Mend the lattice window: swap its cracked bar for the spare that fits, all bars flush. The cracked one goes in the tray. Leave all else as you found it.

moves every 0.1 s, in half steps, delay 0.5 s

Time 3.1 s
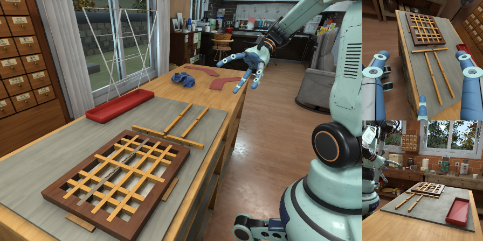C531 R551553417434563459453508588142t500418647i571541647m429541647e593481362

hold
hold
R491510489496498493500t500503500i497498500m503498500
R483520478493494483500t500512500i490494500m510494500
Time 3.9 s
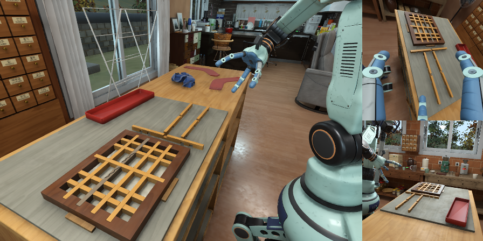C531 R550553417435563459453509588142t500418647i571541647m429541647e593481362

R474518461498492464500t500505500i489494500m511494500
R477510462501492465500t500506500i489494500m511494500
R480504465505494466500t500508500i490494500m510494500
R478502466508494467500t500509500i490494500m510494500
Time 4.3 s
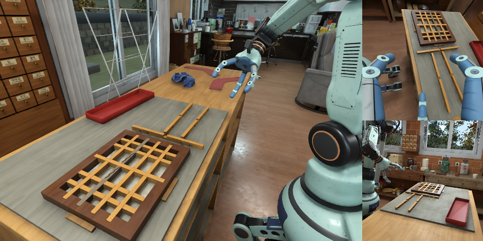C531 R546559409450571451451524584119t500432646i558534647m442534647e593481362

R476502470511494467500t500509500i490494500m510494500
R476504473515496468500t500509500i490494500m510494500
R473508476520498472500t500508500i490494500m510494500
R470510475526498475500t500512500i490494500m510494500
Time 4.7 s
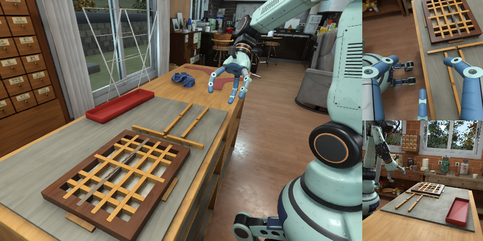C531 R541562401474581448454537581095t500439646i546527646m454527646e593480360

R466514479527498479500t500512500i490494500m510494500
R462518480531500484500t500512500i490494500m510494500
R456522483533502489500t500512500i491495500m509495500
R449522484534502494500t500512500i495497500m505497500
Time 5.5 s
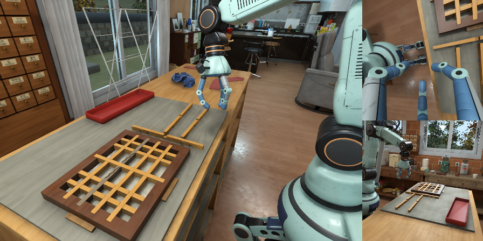C531 R529567390511597477466526590042t500465647i522513647m478513647e591481360

R442512479523506517500t500509498i492496497m508496497
R442508476520504517500t500512496i489494494m511494494
R442504476516504518500t500499502i507504503m493504503
R441504475516504521500
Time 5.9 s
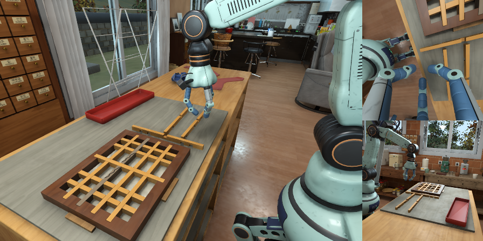C531 R518571387512599498468505595027t500476646i517510646m483510646e588481361

R444504472513504524500
R447504470508504522500
R447506470508504522500
R445512468507504523500
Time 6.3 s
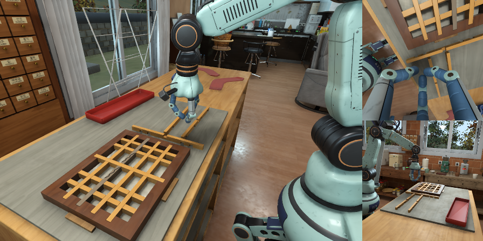C531 R503574382499599517474483595002t500487642i506503641m494503641e583483360

R451518466503502521500
R454520466500502521500
R454524466500502521500
R456528464498502523500
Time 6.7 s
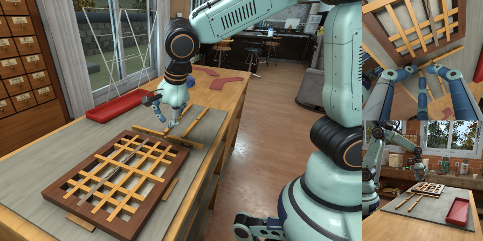C531 R490575376485595526481471594024t500480647i517510646m483510646e580484359

R457532463497502521500
R460532463496502520500
R460530463493502519500
R465526467493502517500
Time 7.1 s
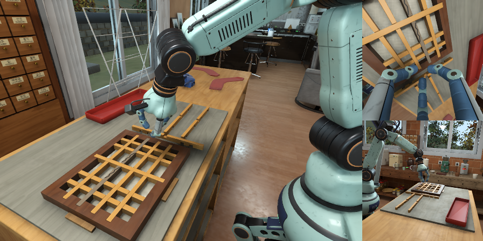C531 R480578370472592529487467594024t500480647i517510647m483510647e576485358

R472524471493500514500
R478520474495500512500
R490512485497500508500
hold
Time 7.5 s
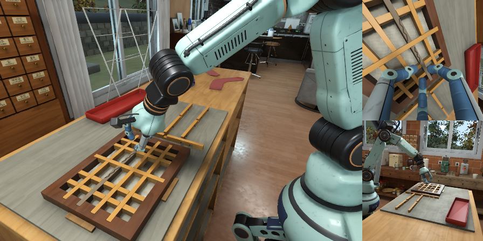C531 R469585360458586527495468595024t500480647i518510647m482510647e569488355

hold
hold
R495512491500502500500
R491526484
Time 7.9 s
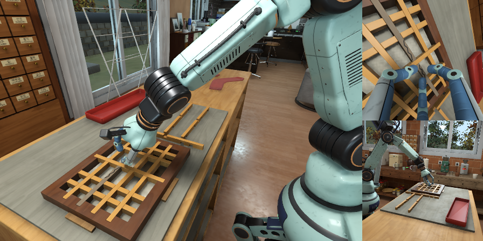C531 R463590354450583524499472596024t500480647i518510647m482510647e565490354

R492530485
R498526494
R502516499
hold
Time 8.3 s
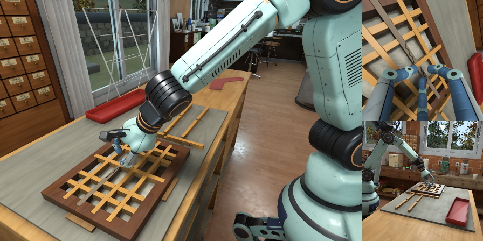C531 R463590354449583524499472596024t500480647i518510647m482510647e564490354

hold
R500500500t500506500i496498500m504498500
R500502500
Rt500506500i496497500m504497500
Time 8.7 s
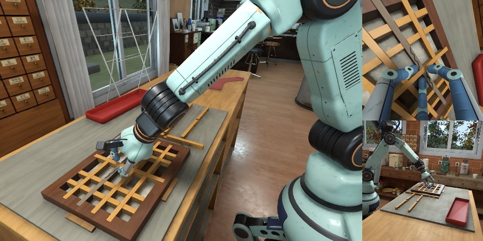C531 R462596352449583524500472596024t500480647i518510647m482510647e561492353

R500502500t500504500i495497500m505497500
Rt500503499i498499499m502499499
Rt500504497i496498497m505497497
hold
Rt500505498i496498498m506496497
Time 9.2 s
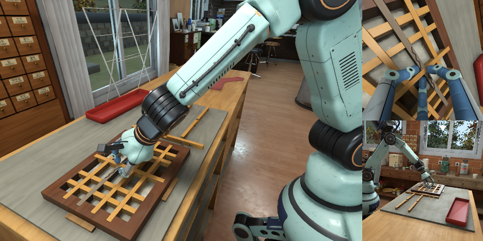C531 R462597352449583524500472596017t500485647i515508647m485509647e561492353

R498492501i498499500
R498484501
R500476500
R500472500
R500464500
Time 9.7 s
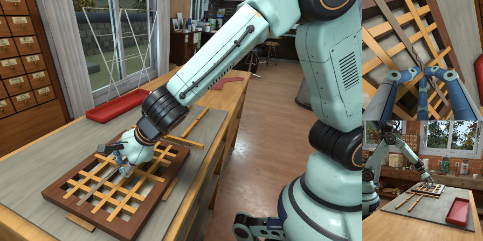C531 R462597352449583524500472596010t500487646i510506644m487508646e561492353

R500458500i498499499m504494498
R500472500
R500492500
hold
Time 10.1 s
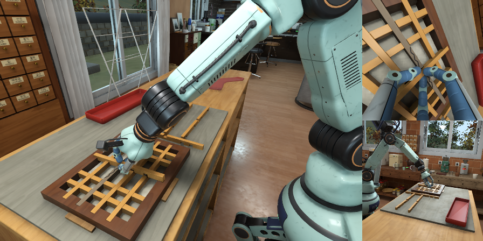C531 R462593352449583524500472596009t500488647i509505645m488509646e563491353

hold
R472498519500496500500
R438498538501490502500
R416500552501484502500
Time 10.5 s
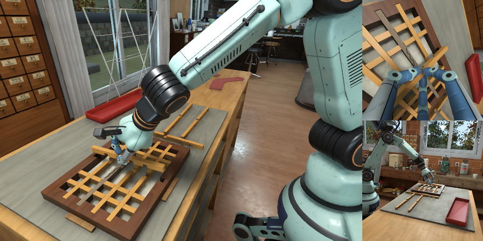C531 R462586352449583524500472596008t500488647i508505644m488508647e566489353

R405498559500482503500
R402496561501482504500
R401496563501482504500
R399498564501482504500
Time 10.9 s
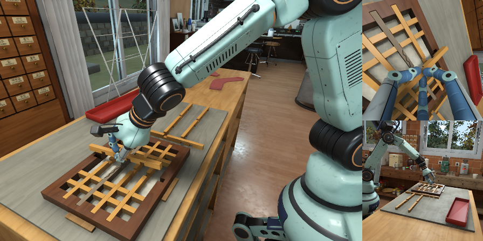C531 R455586356448582523497472596008t500487647i508504644m487508647e562492354

R399498564502482506500i500501500m504494497
R398496563502482506500
R404500560501484504500
R429522543501488504500
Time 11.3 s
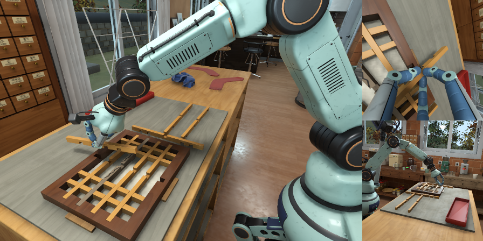C531 R434585369444582516484471594008t500487647i508504644m487508647e549501359

R457546527501492504500
R481554511
R494554502501498502500
R500542500
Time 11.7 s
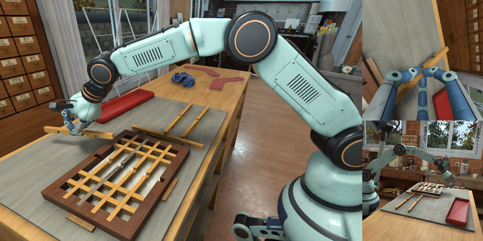C531 R415585380441580510474469592008t500487647i508505644m487508647e538514364

R500528500
R500514500
hold
hold
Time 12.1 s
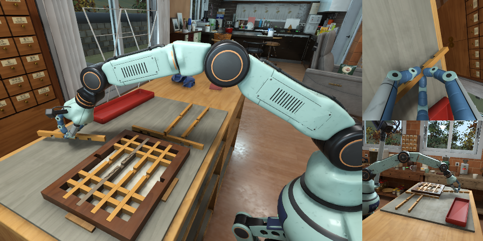C531 R406594386439579507470468590008t500487647i508505644m487508647e529528368

R500500500500500500500
hold
hold
hold
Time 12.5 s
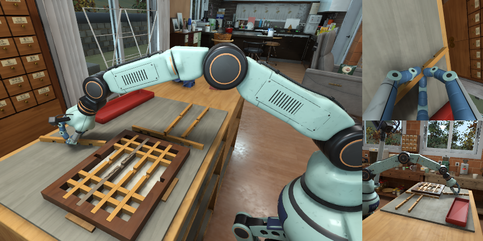C531 R406599386439579507470468590008t500488647i508505644m488508647e528530368

Rt500503499m503496498
Rt500501500m500499500
Rt500498500i502501500m498501500
Rt500496500i504502500m497502500
Rt500493500i506503501m495502500
Rt500494500i506503502
Ri505503502m498501500
Ri504502502
R500494500i503501501
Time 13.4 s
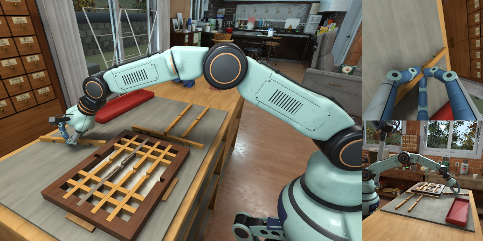C531 R406599386439579507470468590011t500486647i509506644m486509647e528530368

R500474500
R506458495500498497500
R525452483501490489500
R547456469504482480500
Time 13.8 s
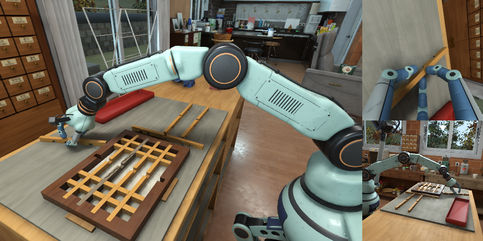C531 R406599386439579507470468590023t500480647i515509646m482510647e528530368

R572472455508472472500
R589488444508466467500
R596494440507464462500
R596496440507462462500
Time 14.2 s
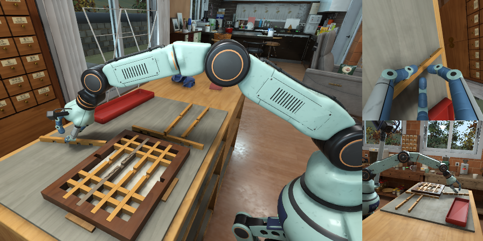C531 R408591384441581506466469589025t500479647i517510647m483511647e530526367

R595496438507462462500
R595496438508462461500
R593498440508464461500
R584502445507468465500
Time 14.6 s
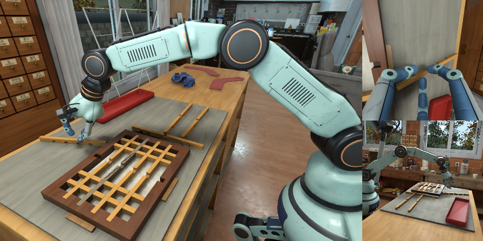C531 R424588374457590500443473578025t500479647i517510647m483511647e535517365

R561512460505476475500
R537518476503486482500
R516514488502494490500
R504506499500498497500
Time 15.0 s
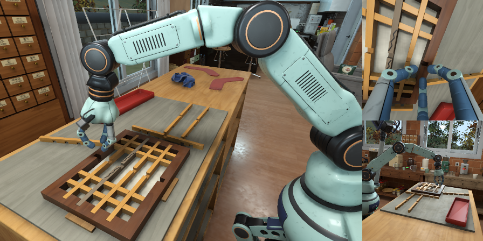C531 R448587359487599498416490554025t500479647i517510647m483511647e542508359

hold
hold
R499518498
R499536498
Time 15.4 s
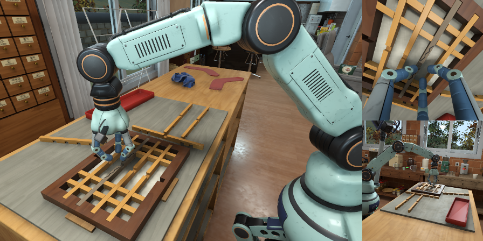C531 R458589353500600500410500543025t500479647i517510647m483511647e543507356

R499536498
R500530500
R502526499
R500524500
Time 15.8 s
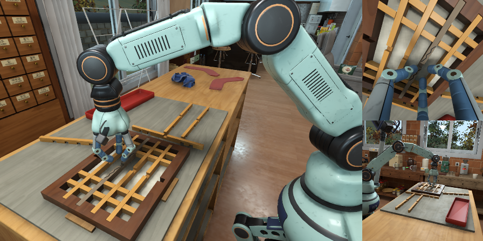C531 R458590354500600500410500543025t500479647i517510647m483511647e542507356

R500514500
hold
R500500500
hold
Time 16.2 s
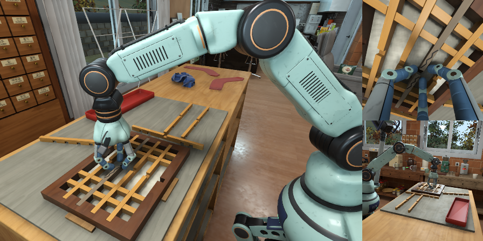C531 R458598353500600500410500543025t500479647i517510647m483511647e540510356

Rt500502500i499500500m501499500
Rt500505498i495497498m505497498
Rt500503500i497498500m503498500
Rt500503499i496498499m504497499
Rt500503498i497498498m503498498
R500502500t500505498i496497498m504497498
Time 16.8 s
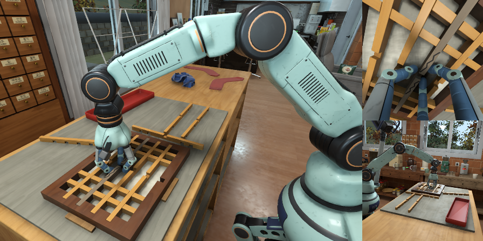C531 R458600353500600500410500543024t500480647i517510647m483511647e540510356

hold
R500494500i498498500m501498500
R500486500
R500484500i499497499
R500484500t500503499i500498499
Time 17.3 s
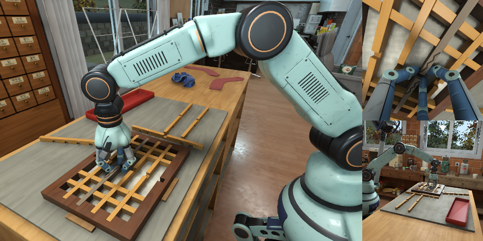C531 R458600353500600500410500543015t500483646i512508645m488508645e540510356

R500484500i501498500m499498500
R500480500t500502499i502499500m498499500
R500470500
R500464500i502499500
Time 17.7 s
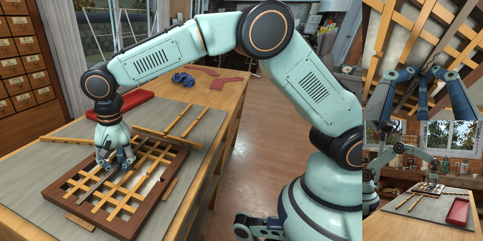C531 R458599353500600500410500543014t500483646i512508646m488508646e540510356

R500476500t500503499i501498500m500498500
R500492500t500505498i499497499m502497499
Ri498497499
hold
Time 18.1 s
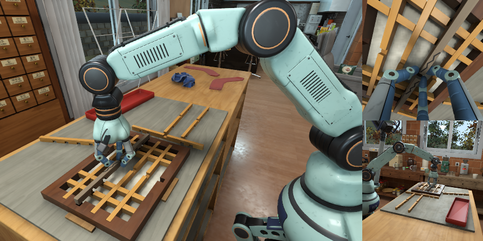C531 R458594353500600500410500543016t500483646i513508646m487508646e541509356

R498500507t500505498i497496498
R489496539502500506500t500506498i497496498m503496498
R481494575506502513500
R478492599509504516500
R474490613510504518500t500506497
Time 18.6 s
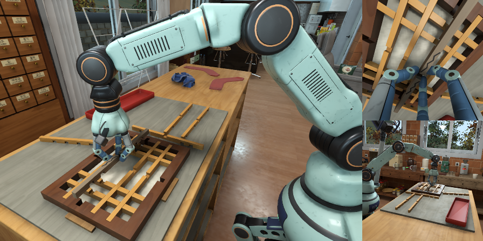C531 R458590353500600500410500543015t500483646i513508646m487508646e542508356

R471490616510502518500
R473490614510502518500
R472492614510502518500
R472492614511504519500
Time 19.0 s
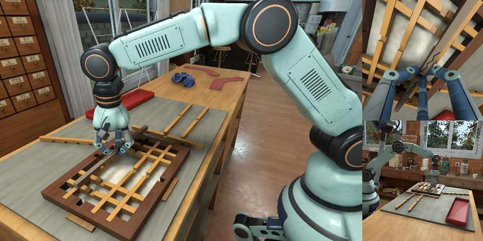C531 R455590361495600502410495543014t500483646i512507645m488508646e543507359

R474492613511504519500
R471490616511504519500
R471492613510502518500
R471490616511502519500
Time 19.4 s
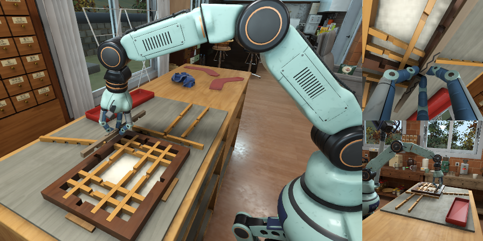C531 R448587390481598510413478545014t500483646i512507645m488508645e543509369

R472492614511504519500
R472492614510504521500m501496499
R471492616510502521500
R470492614511502519500
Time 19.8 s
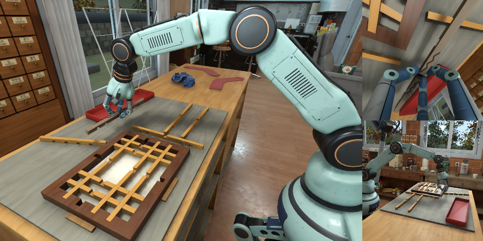C531 R441585416468593518418463545014t500483646i512507645m488508645e542513378

R471498610510504518500
R473506603510504518500t500505498i496497498m504497498
R481526567506502513500
R489542533
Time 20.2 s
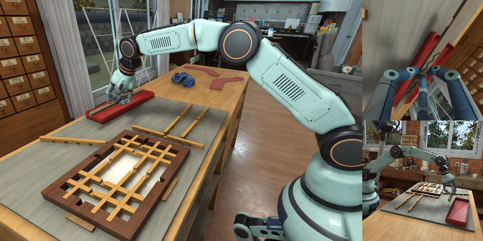C531 R435582441456586526426449543014t500483646i512507645m488507645e539523388

R495530510503500503500
hold
R500498500
Rt500506498i499496499m501497499
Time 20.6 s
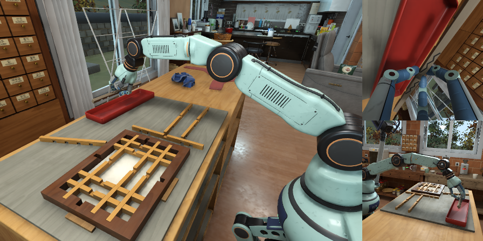C531 R430582462448579532433439541014t500483646i512507645m488507645e536536397

R500502500
R500504500t500505498i498497499m502497499
R500516500
R499530498i499498499m501498499
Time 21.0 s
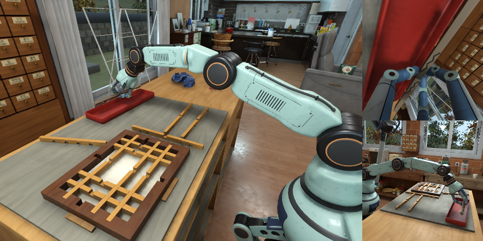C531 R428588467445577533435436540012t500483646i510507645m489507645e536541399

R499536498t500504498
R499534498i500498499m500498499
R500526500
R500518500i499498499m501498499
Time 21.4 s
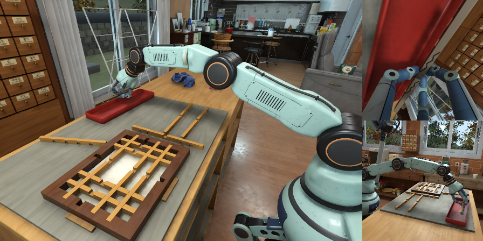C531 R428588467445577534435436540012t500483647i510507645m489507645e536541399

R500510500t500505498i498497499m502497499
Rt500506498
Ri497497499m503497499
hold
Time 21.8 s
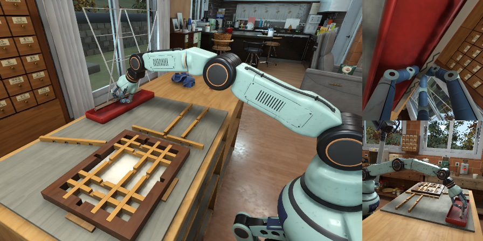C531 R428595467445577534435436540013t500483647i510508645m489508645e535542399

Rt500505498i498497499
R500498500t500503498i501498499m499498499
R500492500t500498500i506501501m494501501
R507472496t500495500i509503502m491503502
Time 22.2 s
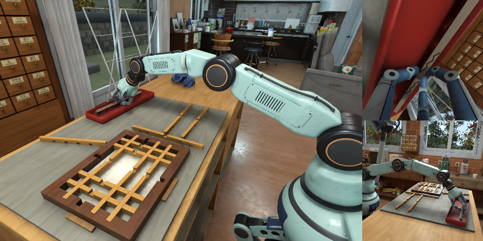C531 R428598467445577534435436540012t500484647i510508645m490508645e535542399

R516456488502496499500i509503502m491503502
R538458461502480493500t500497500m495502501
R558472436502462487500t500499500i502501500
R573484420502448485500
R578494413503442482500
